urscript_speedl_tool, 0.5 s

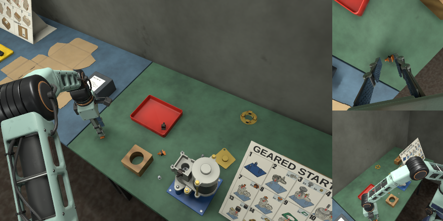R -358 817 558, 0 100 -1, 24 -1 -97, 38. Base. Camera 1719, -8 79 61, 100 10 0

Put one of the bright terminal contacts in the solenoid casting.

speedl(in_tool([-0.005, 0.001, 0.050, 0.00, 0.00, -0.02]), a=5)
rq_move(185)
set_base([0.000, 0.000, 0.000])
